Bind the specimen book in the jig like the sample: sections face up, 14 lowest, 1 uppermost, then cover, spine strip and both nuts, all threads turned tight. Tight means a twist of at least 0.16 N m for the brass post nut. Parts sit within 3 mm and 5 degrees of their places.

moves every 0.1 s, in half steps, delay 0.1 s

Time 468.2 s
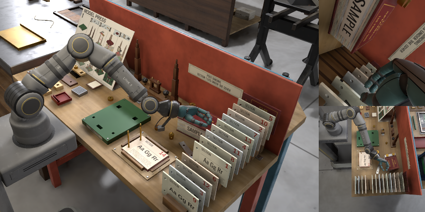C537 R555689471575517436565503576010t513528604i517551605m503550605e442633507

R533502473
R521500478
R513500485
hold
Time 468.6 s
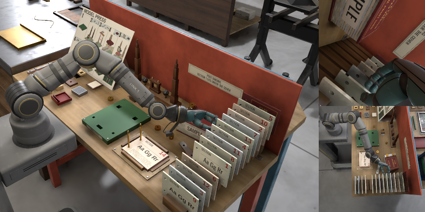C537 R561689466575517436565500576010t513528604i517551605m503550605e447637502

hold
Rt500500501
Rm500501501
R500500500
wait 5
R500500500t500506500i500496500m500495500
hold
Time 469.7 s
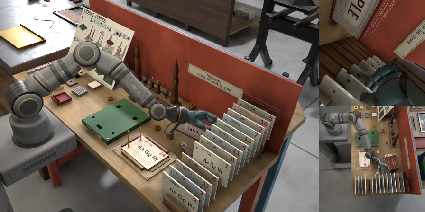C537 R561689465575517436565500576010t513528605i517551605m503550605e448638501

Rt500506499i500496500m500494499
Ri500495500m500494499
Rt500501499i500495500m500499499
Rt501509497i500496498m500498498
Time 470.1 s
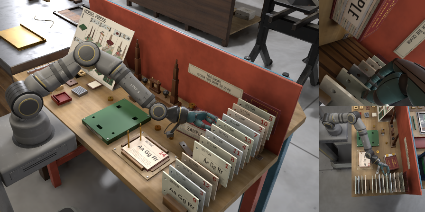C537 R561689465575517436565500576001t512531605i517546606m503545606e448638501

Rt503523490i499489494m501494496
Rt505534482i499482490m501489495
R499492502t505534480i499480488m501488494
R496480505i499479488
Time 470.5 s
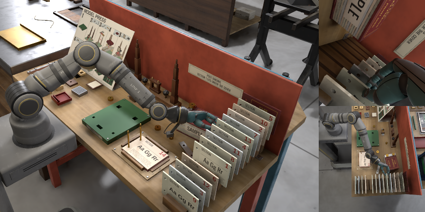C537 R561689465575517436565500576000t513535604i517545605m504546605e448638501

R494458508m499487493
R490432512
R486410517499500502500i498480489
R478398523494500508500
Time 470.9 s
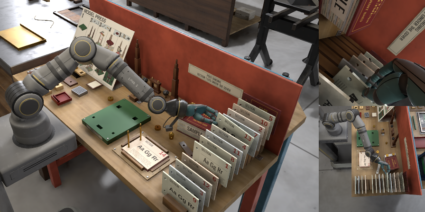C537 R560681467575517436565500576000t513535604i518545605m503545605e445633501

R474398528486500514500
R471404528476500522500
R464422527471502528500
R452448523467502530500
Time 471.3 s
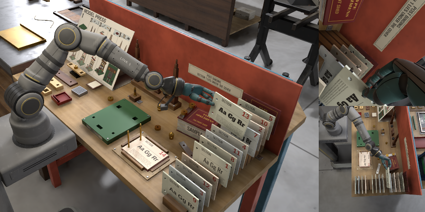C537 R555663472573518435564514576000t513535604i517545605m502545605e435621500

R438478518466502531500
R429504514466502531500
R422518513466502531500
R419526510464504530500
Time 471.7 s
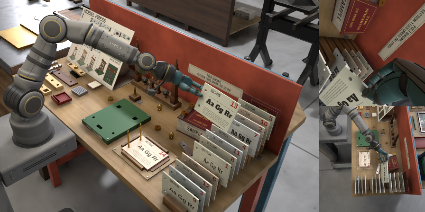C537 R544660475569518430559542569000t513535604i517545605m502545605e425613499

R417526512464504530500
R417526512464504530500
R419526510466504531500
R420530509466504531500t504532481
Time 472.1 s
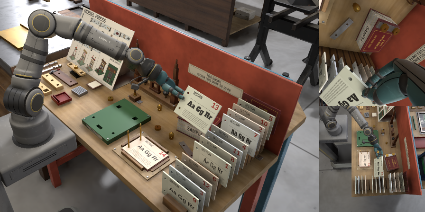C537 R528664477565514425550566556000t513535604i517545605m502545605e415610504

R424534510467504533500
R427538509467502533500
R430542509469502534500
R430544509469502534500e482506516
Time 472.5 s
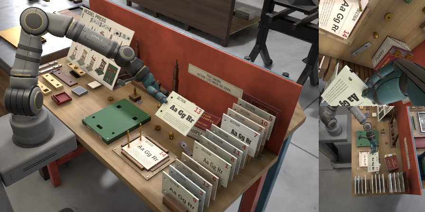C537 R513671478561511422533587538000t513534604i517545605m502545605e407609506

R431544510469502534500e485508518
R431544510468502536500e486510520
R433542509468502536500
R431542508471504535500
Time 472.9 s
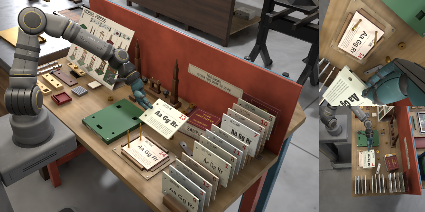C537 R501678480559509419516596522000t513534604i517545605m502545605e404610508

R435544509472504534500
R441550508474502531500
R456556505479502522500
R473562504488500514500
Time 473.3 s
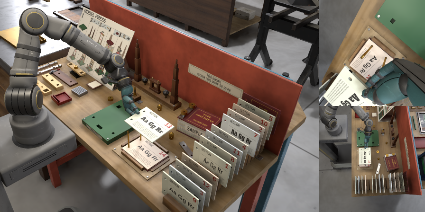C537 R490687481556506417496600504000t513534604i517545605m502545605e403613512

R487558500495502506500t503532481m502488493
R496544499
R501526498
hold
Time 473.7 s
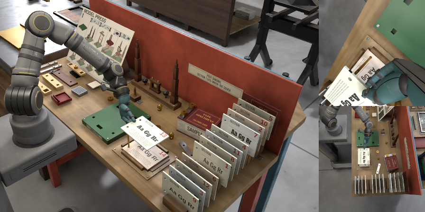C537 R487696482555504417492600500000t513534604i517545605m504545605e405618518

hold
hold
R501502498500498503500
R501504498502496504500
R501508498502496504500
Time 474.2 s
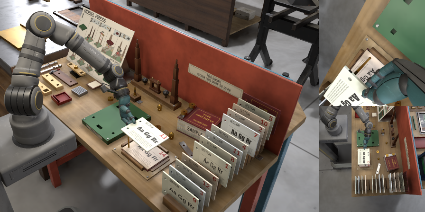C537 R487697482556505417491600500000t513534604i517545605m504545605e406619518

R503512500
R503514500
R503514500
hold
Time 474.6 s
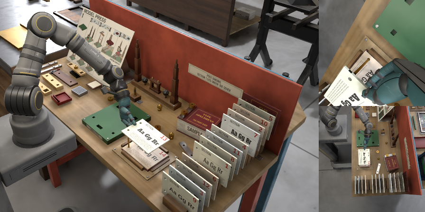C537 R488699482557507418490599501000t513534604i517545605m504545605e407619519

R500504500
hold
hold
R501514498503500505500
R501528498508500509500
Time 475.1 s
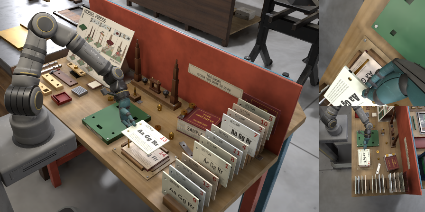C537 R487700482557507418490599501000t513534604i517545605m504545605e407620519

R501542498512500510500
R501546498514500512500
R501540498511500509500
R501532498508500506500
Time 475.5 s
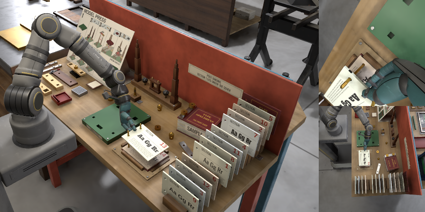C537 R487707482556515419484598507000t513534604i517545605m504545605e411620518

hold
hold
hold
R500500500
